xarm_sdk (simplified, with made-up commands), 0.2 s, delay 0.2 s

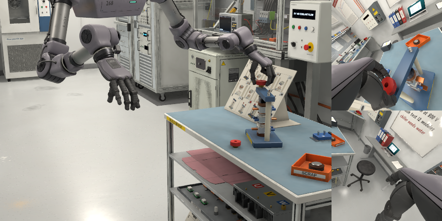R 502 -367 313, 0 0 -100, 100 0 0, 96, tips 15 -12 123, 26 105 124, 5 106 125, -16 106 122, -40 102 103. L 450 466 242, 0 0 -100, -97 -25 0, 43, tips 16 -16 124, 23 -75 125, 5 -74 125, -12 -43 56, -28 -40 51. Base. Camera 1614 -1287 657, -69 68 -25, 71 71 -1
right.set_servo_cartesian([502.4, -367.4, 313.4, -180.0, 0.0, 90.0])
right.set_gripper_position(850)
right.move_thumb(15.0, -12.0, 123.1)
right.move_index(25.9, 105.4, 124.4)
right.move_middle(5.0, 106.3, 125.3)
right.move_ring(-16.1, 106.2, 121.7)
right.move_little(-39.7, 102.0, 103.2)
left.set_servo_cartesian([449.8, 465.6, 242.2, -180.0, 0.1, -75.5])
left.set_gripper_position(383)
left.move_thumb(16.3, -16.3, 124.3)
left.move_index(23.0, -74.7, 125.4)
left.move_middle(5.0, -74.3, 125.3)
left.move_ring(-11.8, -42.8, 56.2)
left.move_little(-27.6, -39.7, 51.1)
base.move(0.0, 0.0, 0.0)

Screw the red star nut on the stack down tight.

left.set_servo_cartesian([450.0, 465.5, 242.2, -179.9, 0.1, -75.5])
left.set_gripper_position(462)
left.move_thumb(15.3, -13.3, 124.3)
left.move_index(24.0, -80.7, 125.4)
left.move_middle(5.0, -79.6, 125.3)
left.move_ring(-11.6, -39.9, 64.5)
left.move_little(-27.2, -37.9, 59.2)
base.move(0.2, -0.1, 0.0)
